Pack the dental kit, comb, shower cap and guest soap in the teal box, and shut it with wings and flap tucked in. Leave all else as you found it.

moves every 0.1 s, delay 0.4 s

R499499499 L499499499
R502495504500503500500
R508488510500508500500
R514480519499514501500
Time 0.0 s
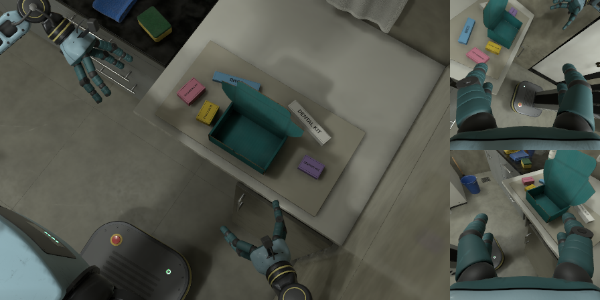C574 R517757286465550579590495543112t519434631i519566631m481566631r481434631e484713189 L434742370566558453477456413112t519566631i519434631m481434631r481566631e344715341

R520474526499518501500
R523470530498522501500
R524467532498524501500
R524466533499525501500
R524465533499525501500
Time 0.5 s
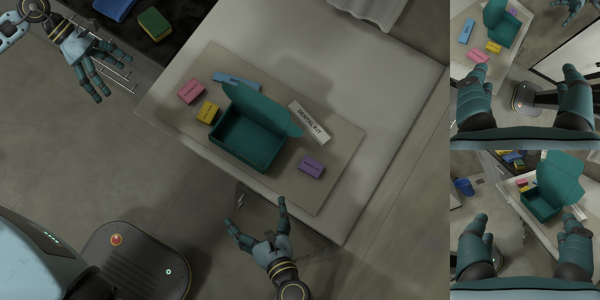C574 R521752291473550582594496533112t519434631i519566631m481566631r481434631e485713189 L434741370566558453477456413112t519566631i519434631m481434631r481566631e344714341

R523466533500525501500
R523466533500525501500
R523466533499525501500
R524466533499525501500
R525466532499525501500
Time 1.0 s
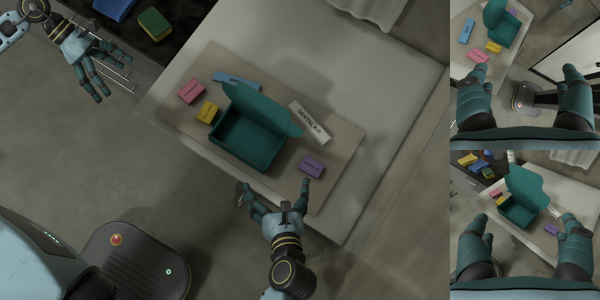C574 R531740304500553585600499501112t519434631i519566631m481566631r481434631e492712192 L434741370566558453477456413112t519566631i519434631m481434631r481566631e344714341

R525466532499526500500
R525466532499526500500
R525466533499526501500
R525466533499526501500
R525466534498525501500
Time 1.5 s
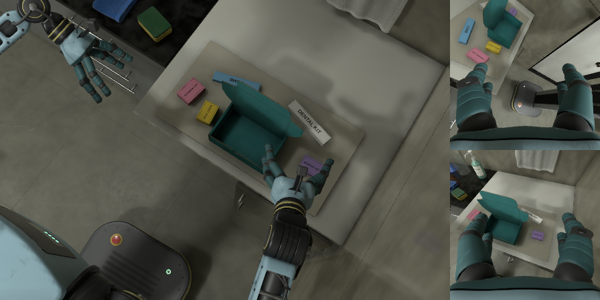C574 R541728317526555579595500469112t519434631i519566631m481566631r481434631e499717205 L434742370566558453477456413112t519566631i519434631m481434631r481566631e344714341

R525465534498525501500
R525465534498525501500
R522468531499522501500
R518472526499518500500
R512480518499513500500
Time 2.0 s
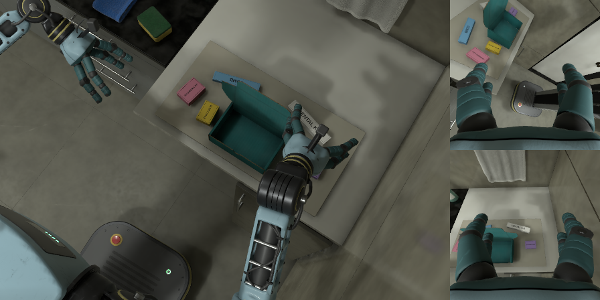C574 R552715330550557565579500439112t519434631i519566631m481566631r481434631e506720230 L434742370566558453477456413112t519566631i519434631m481434631r481566631e344714341

R506488510
hold
hold
hold
hold
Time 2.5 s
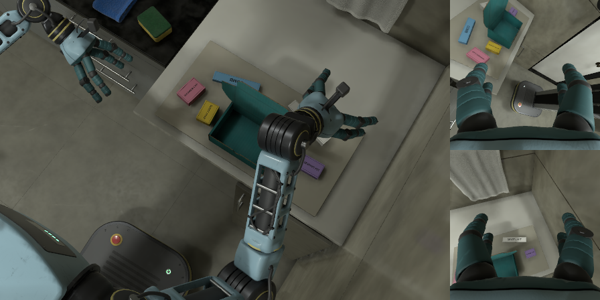C574 R560706340563559550562500422112t519434631i519566631m481566631r481434631e509716250 L434742370566558453477456413112t519566631i519434631m481434631r481566631e343714341

hold
hold
R499499498
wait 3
Lt500499500i500502500m500502500r500498500
Lt500490501i500504500m500504500r500496500
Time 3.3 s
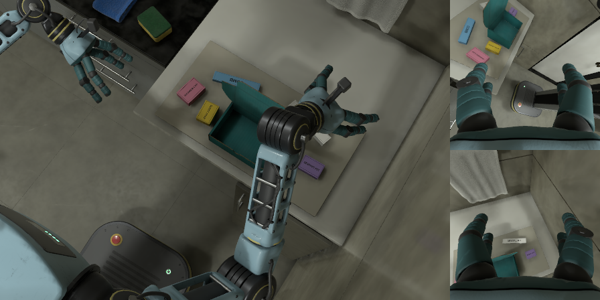C574 R560705340564559550562500421112t519434631i519566631m481566631r481434631e509715251 L434742370566558453477456413112t519566631i519434631m481434631r481566631e343715341

Lt500488501i500516504m500516504r500495501
Lt500488501i500520505m500520505r500494501
Lt500487499i500520504m500520504r500493501
Li500520502m500520502r500494500
Li500520500m500520500r500494500
Li500517499m500517499r500494499
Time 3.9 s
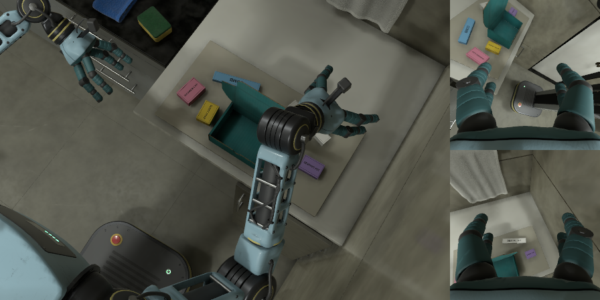C574 R560705340564559550562500421112t519434631i519566631m481566631r481434631e509715251 L434742370566558453477456413086t519552632i519450635m481450635r481560632e343715341

Li500513498m500513498r500493500
Li500510498m500510498r500493500
Li500508497m500508497r500493499
Li500507497m500507497
hold
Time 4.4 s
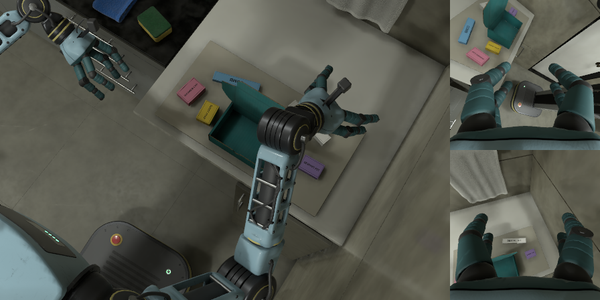C574 R560705340564559550562500421112t519434631i519566631m481566631r481434631e509715251 L434742370566558453477456413054t519544631i519475635m481475635r481550632e343715341

Lr500499500
hold
hold
hold
hold
L499499498
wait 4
L501498498499499499500
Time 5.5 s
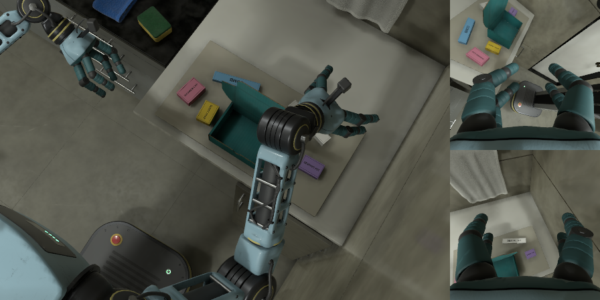C574 R560705340564559550562500421112t519434631i519566631m481566631r481434631e509715251 L434741370566558453477456413046t519544631i519482632m481482632r481544631e343715341

L505494497495497498500e501499501
L512487496490493497500e501498503
L519478494483489496500e501496504
L526468493474484494500e500495505
L531459493465480493500e500493506
L534451495455477493500e499492507
L535445500444475494500e499491508
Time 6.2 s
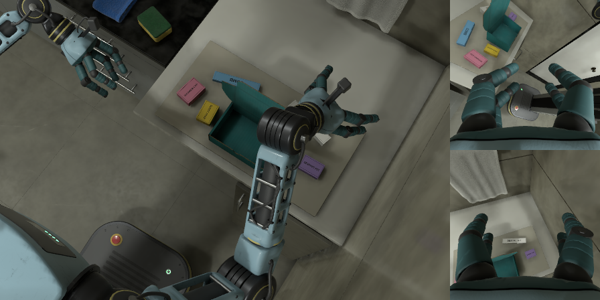C574 R560705340564559550562500421112t519434631i519566631m481566631r481434631e509715251 L437738369571552452481449416046t519544631i519482632m481482632r481544631e343714341

L534441508432473496500e498490508
L531441518420473498500e498490508
L526446530409473500500e497489508
L521458542399475502500e496488508
L515476553390476503500e495487508
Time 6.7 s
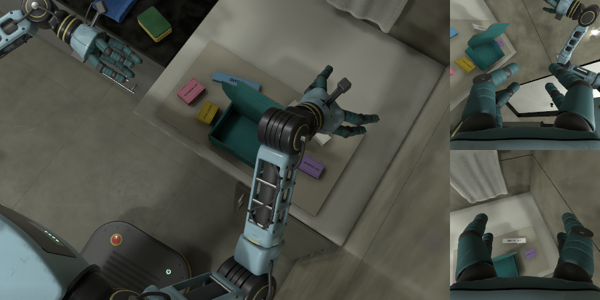C574 R560705340564559550562500421112t519434631i519566631m481566631r481434631e509715251 L451719368588518455496410457046t519544631i519483632m481483632r481544631e342711344

L509499560382477504500e495486508
L501526563377476504500e494486507
L493553559373474504500e493486507
L484576548371471504500
L476591533372467504500
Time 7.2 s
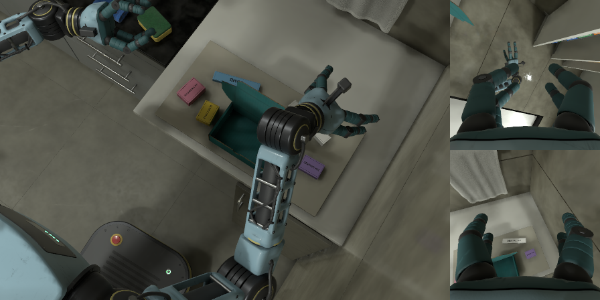C574 R560705340564559550562500421112t519434631i519566631m481566631r481434631e509715251 L460703387598483499492451587046t519544631i519483632m481483632r481544631e341706347

L474588520376462503500
L483563512384458502500
L500523506397459500500e526485516
L519482497410464499500
L530453487423471499500
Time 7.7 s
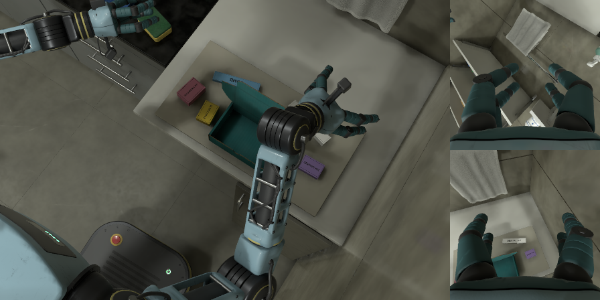C574 R560705340564559550562500421112t519434631i519566631m481566631r481434631e510715251 L455730405590522537462581545046t519544631i519483632m481483632r481544631e338700350

L534436475432478499500
L532430466441485500500
L526431461449491501500e540481510
L520436460457495501500e535484507
L513446463465498502500e529488504
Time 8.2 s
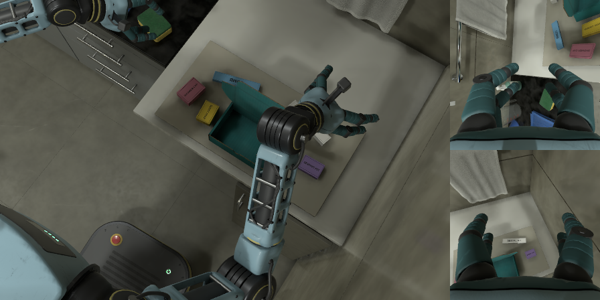C574 R560705340564559550562500421112t519434631i519566631m481566631r481434631e509715251 L460728404575563521471560425046t519544631i519483632m481483632r481544631e350693357

L508457470474500502500e523489503
L505470478483501501500
L502483487
L500492493496501500500
L499497497
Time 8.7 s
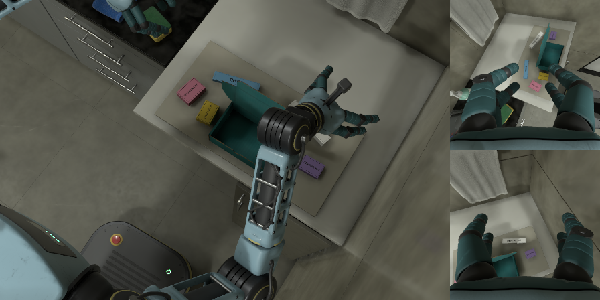C574 R560705340564559550562500421112t519434631i519566631m481566631r481434631e509715251 L468704390573568489478508403046t519544631i519483632m481483632r481544631e363687360

hold
hold
hold
B505500499
B514500496
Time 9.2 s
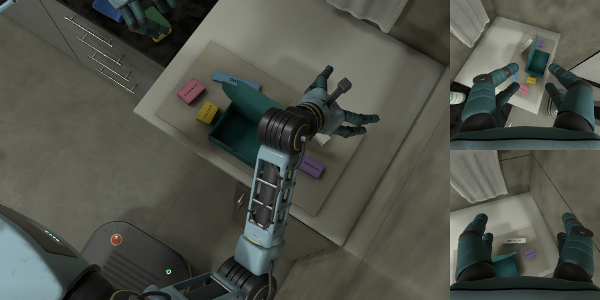C574 R560705340564559550562500421112t519434631i519566631m481566631r481434631e509715250 L469700386572567483477500403046t519544631i519483632m481483632r481544631e365686360

B526501492
B535501489
B541501488
B543500488
B541500488
B535501489
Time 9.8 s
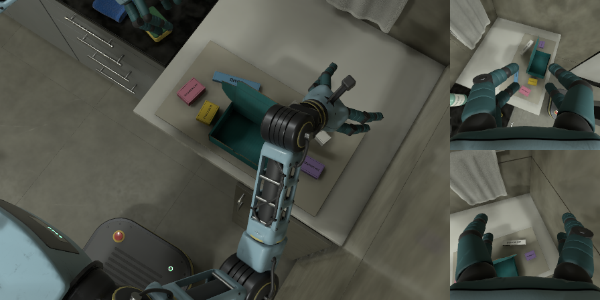C574 R564704343565559549560500420112t519434631i519566631m481566631r481434631e514715257 L474699391572567482475500403046t519544631i519483632m481483632r481544631e372686369

B526501492
B515500495
hold
hold
hold
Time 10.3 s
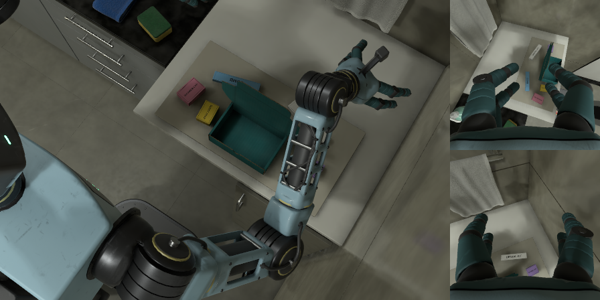C574 R580706356566559546557500418112t519434631i519566631m481566631r481434631e524715269 L493701408571567478471500404046t519544631i519483632m481483632r481544631e386686388

hold
hold
hold
R499500500
hold
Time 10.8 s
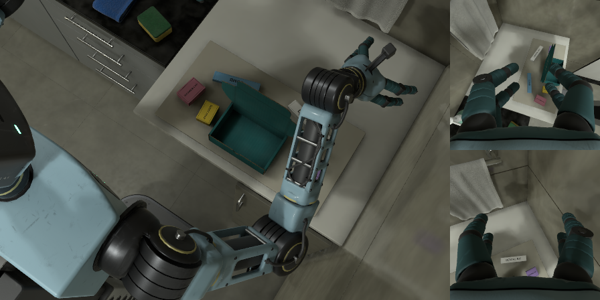C574 R580705355567559546556500417112t519434631i519566631m481566631r481434631e525715270 L493700408571567478471500404046t519544631i519483632m481483632r481544631e387686389

hold
R499499498 L498500498
R499503500e500503502 L499504499e503504500
R500509500e500509502 L500509500e503509500
R499515500e500515502 L500515500e503515500
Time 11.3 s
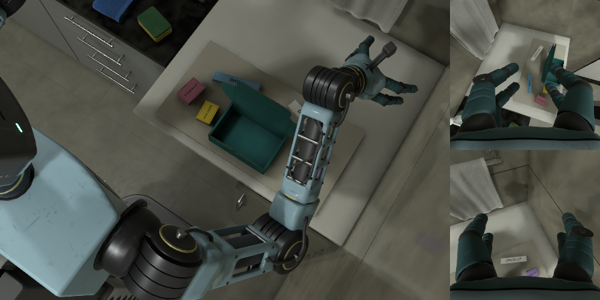C574 R581705356567559546556500417112t519434631i519566631m481566631r481434631e525715270 L493700408571567478471500404046t519544631i519483632m481483632r481544631e387686389

R499521499e500521502 L499521499e502521500
R499527499e500526501 L498526499e502526500
R499532499e499530500 L498532499e501531499
R499533499e499531500 L499533499e502531499
R499532499e499530500 L499533499e502531499
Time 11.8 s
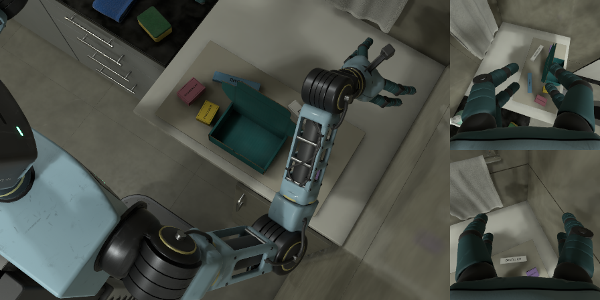C574 R581709356567559546556500417112t519434631i519566631m481566631r481434631e525719270 L493704409571567478471500404046t519544631i519483632m481483632r481544631e388690389

R499529499e500528501 L499529499e502529500
R499528499e500528502 L499528499e502528500
R499528499e500528502 L499528499e502528500
R499527499e500528502 L499527499e502528500
R499528499e500528502 L499528499e502529500
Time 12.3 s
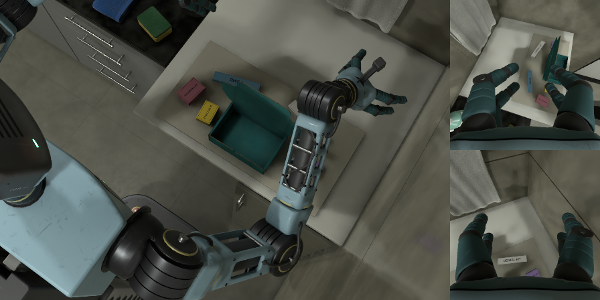C574 R581722356567559546556500417112t519434631i519566631m481566631r481434631e524731270 L493717409571567478471500404046t519544631i519483632m481483632r481544631e387702389

R499527499e500528502 L499527499e502528500
R499528499e500528502 L499528499e502529500
R499527499e500528502 L499527499e502528500
R499528499e500528502 L499528499e502529500
R499528500e500528501 L499528499e502529500
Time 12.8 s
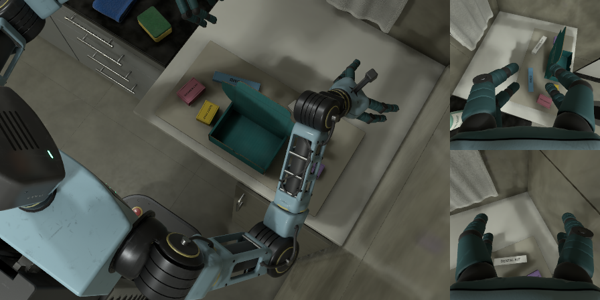C574 R581732356567559546556500417112t519434631i519566631m481566631r481434631e524742270 L493727408571567478471500404046t519544631i519483632m481483632r481544631e387713389

R499527500e501528502 L499527499e502528500
R499528499e500529501 L498529499e502529500
R499528499e500529501 L498528499e502529500
R499528499e500529501 L499529499e502529500
R499528499e500528502 L499528499e502529500
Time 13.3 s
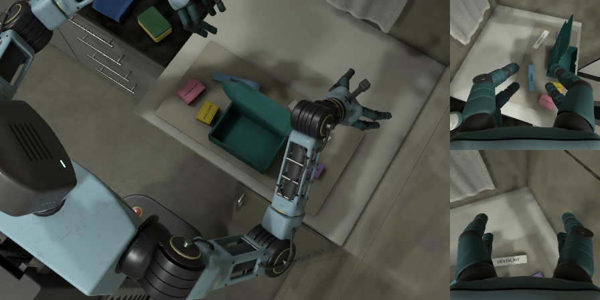C574 R581744356567559546556500417112t519434631i519566631m481566631r481434631e524753270 L493739408571567478471500404046t519544631i519483632m481483632r481544631e387724389

R499528499e500528501 L499528499e502528500
R499527499e500528501 L499527499e502528500
R499526499e501527502 L499526499e502528500
R499523499e502527503 L499524499e503526500
R499519500e502523504 L499519499e503523501
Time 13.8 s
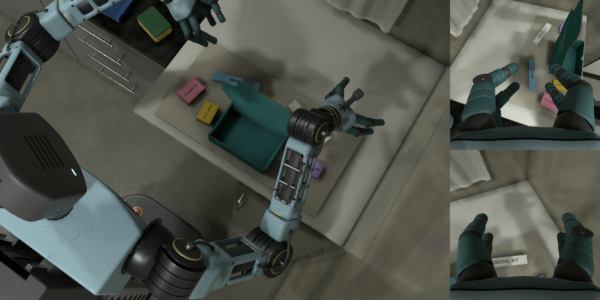C574 R581755356567559546556500417112t519434631i519566631m481566631r481434631e524765270 L493750408571567478471500404046t519544631i519483632m481483632r481544631e387735389

R499513500e502516503 L499513499e503516500
Re501508502
hold
hold
hold
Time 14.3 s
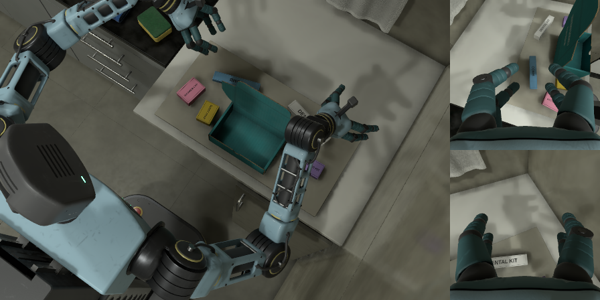C574 R581764356567559546557500418112t519434631i519566631m481566631r481434631e525775270 L493759408571567478471500404046t519544631i519483632m481483632r481544631e388745389

R499500499 L499500500
hold
hold
L505510495
L513521491
L523536485
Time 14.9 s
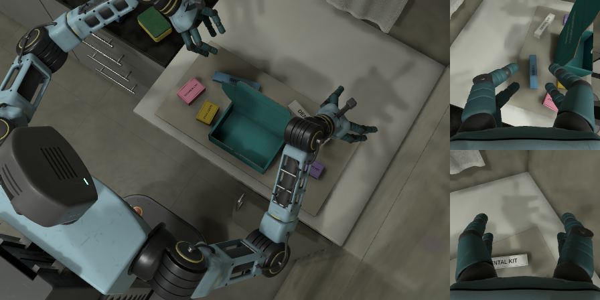C574 R581765356567559546556500417112t519434631i519566631m481566631r481434631e525775270 L493760408571567478471500404046t519544631i519483632m481483632r481544631e388746389

L530546480
L534553478
L534554477
L529547480
L523537484
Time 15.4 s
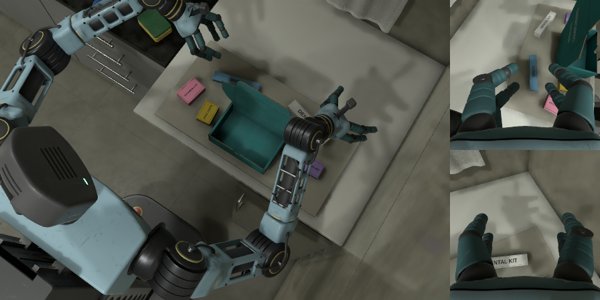C574 R581765356567559546556500417112t519434631i519566631m481566631r481434631e525775270 L498767406571567478471500404046t519544631i519483632m481483632r481544631e391749387

L514523490
L506512494
hold
hold
L499499499500501500500
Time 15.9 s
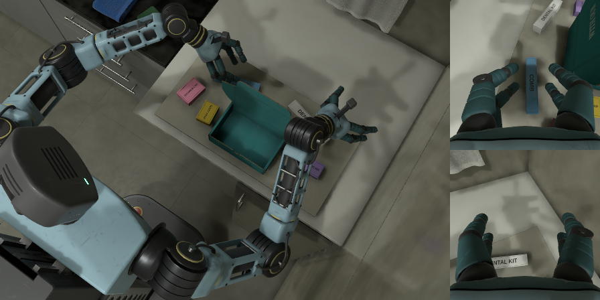C574 R581765356567559546556500417112t519434631i519566631m481566631r481434631e525775270 L510786398571567478470500404046t519544631i519483632m481483632r481544631e400756382

hold
hold
hold
L500509499500499500500
L502517499
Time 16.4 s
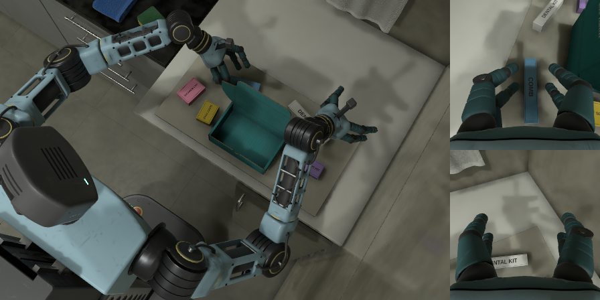C574 R581765356567559546556500417112t519434631i519566631m481566631r481434631e525775270 L511788398571567478470500405046t519544631i519483632m481483632r481544631e401756382

L502522499
L502521499
L501515499
L499508499
hold
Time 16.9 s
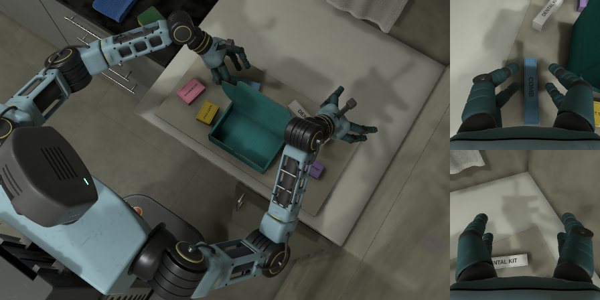C574 R581765356567559546556500417112t519434631i519566631m481566631r481434631e525775270 L511791398571567478470500404046t519544631i519483632m481483632r481544631e401758381

hold
hold
Lt500490500i500506498m500506498r500494500
hold
Lt500491500i500506498r500494500
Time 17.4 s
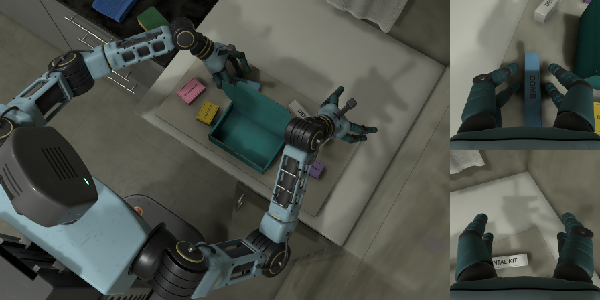C574 R581765356567559546556500417112t519434631i519566631m481566631r481434631e525775270 L512795397571567478471500404046t519544631i519483632m481483632r481544631e402759380

Lt500493500i500505498m500505498r500494500
Li500505499m500505499r500494500
Li500504499m500504499r500494500
Li500504499m500504499r500495500
Li500504499m500504499r500495500
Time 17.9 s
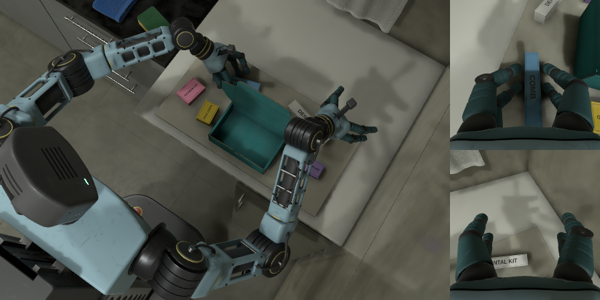C574 R581765356567559546556500417112t519434631i519566631m481566631r481434631e525775270 L512795397571567478471500404028t519533631i519489629m481489630r481538631e402759380

Li500504499m500505498r500494499
Li500504499
Li500504499
Lr500494499
hold
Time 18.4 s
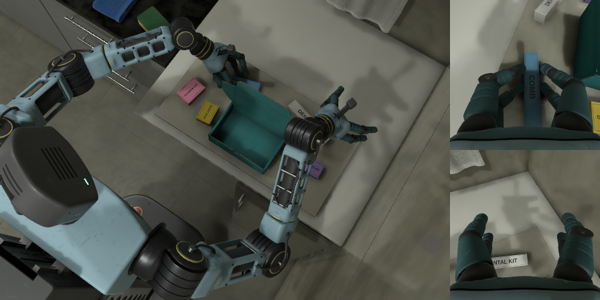C574 R581765356567559546556500417112t519434631i519566631m481566631r481434631e525775270 L512795397571567478471500404019t519530631i519495628m481492629r481533631e402759380

hold
Rt500509500i500497500m500497500r500502499
Ri500486504m500486504
Rt500510500i500480505m500480505r500503500
Rt500507500i500480504m500480504r500505501
Ri500480503m500480503r500506501
Ri500480501m500480501r500506501
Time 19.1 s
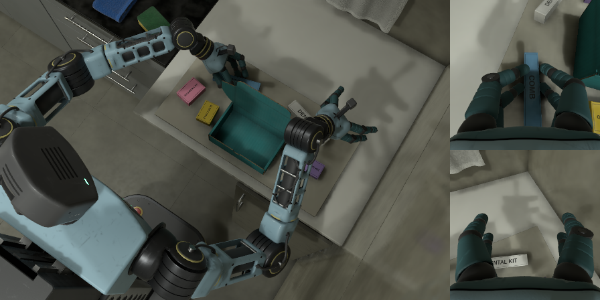C574 R581765356567559546556500417104t519441631i519562632m481562632r481436631e525775270 L512795397571567478471500404015t519530631i519499627m481492629r481533631e402759380

Ri500480500m500480500r500505500
Ri500480498m500480498r500505500
Ri500481497m500481497r500505500
Ri500485496m500485496
Ri500489496m500489496
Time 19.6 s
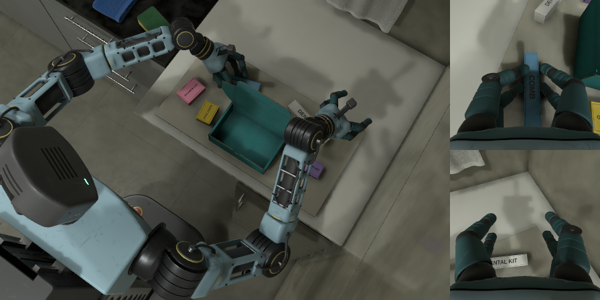C574 R581765356567559546556500417070t519448631i519534637m481534637r481442632e525775270 L512795397571567478471500404015t519530631i519499627m481492629r481533631e402759380

Ri500493497m500493497
hold
hold
hold
hold
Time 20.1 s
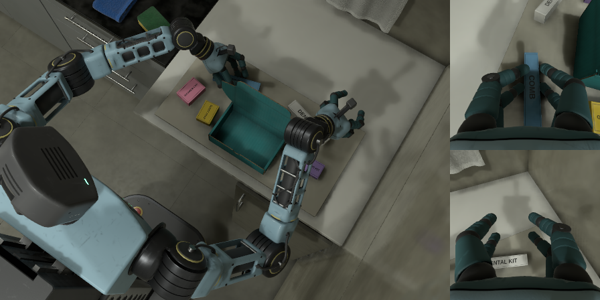C574 R581765356567559546556500417047t519448631i519511633m481511633r481447632e525775270 L512795397571567478471500404015t519530631i519499627m481492629r481533631e402759380

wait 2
R497500499500494500500 L499489499e499493504
R496502499500489500500 L497479500
R494505500499482500500 L488471502500500499500
R493508502499479500500 L475469506500500498500
R492510503498476500500 L459471511499500497500
R491510504498476500500 L447475515499500496500
R491510504498475500500 L441479517498500496500
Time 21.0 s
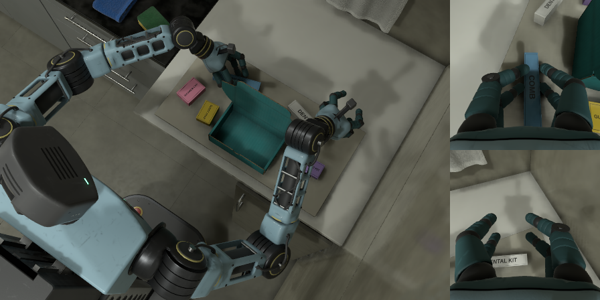C574 R580766356563559550562500421044t519448631i519508631m481508631r481448632e525776267 L512792398571567478471500404015t519530631i519499627m481492629r481533631e401757381

R491510504499475500500 L440482517499501496500
R491510504499475500500 L449485514499501497500
R492510504499475500500 L461489511499501498500
R492510504499475500500 L475494506
R493510504499475501500
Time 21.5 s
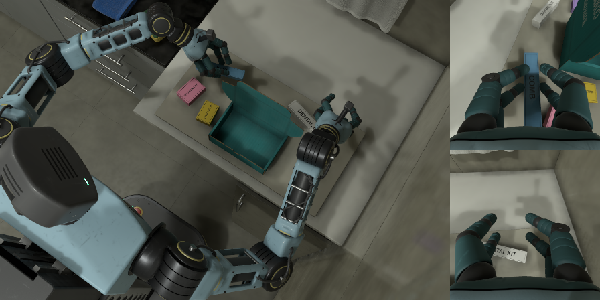C574 R577770358545561565583498445044t519448631i519508631m481508631r481448632e527775261 L495782402574564478471500404015t519530631i519499627m481492629r481533631e382757385

R493510504498475501500
R493509504498475501500
R493509504498475500500
R492509504499475500500 L499499500
R492509505499475500500
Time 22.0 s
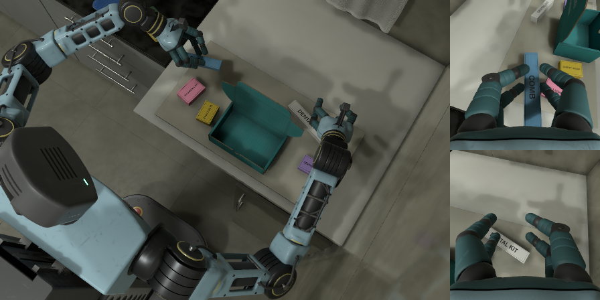C574 R573775361520562576597498476044t519448631i519508631m481508631r481448632e529773259 L483778406575562477471500404015t519530631i519499627m481492629r481533631e374757385

R492509505499476500500
R492510506498476500500
R492510505498475500500
R492510506498475500500
R491510506499475501500
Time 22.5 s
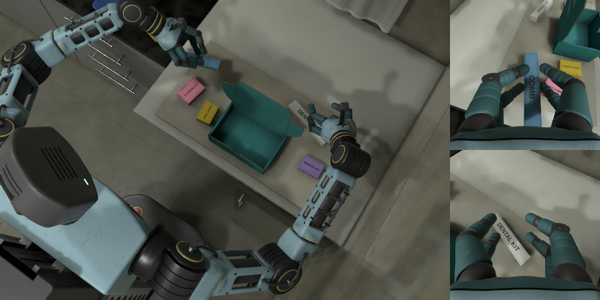C574 R570779363494564576600498510044t519448631i519508631m481508631r481448632e531770263 L483778406575562477471500404015t519530631i519499627m481492629r481533631e374757385

R491510506499475500500
R491510506498476500500
R491509505498479500500
R492507504498482500500
hold
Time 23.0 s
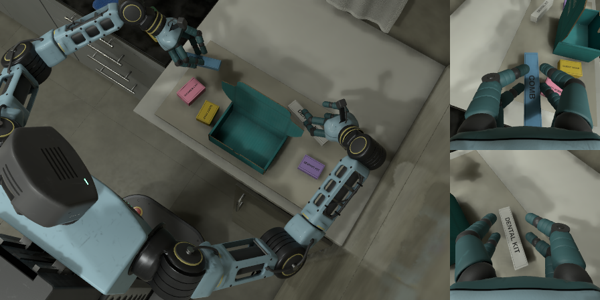C574 R567784365467566568589499545044t519448631i519508631m481508631r481448632e534764273 L483778406575562477471500404015t519530631i519499627m481492629r481533631e374757385

R496501501500494500500
hold
hold
L499499499
hold
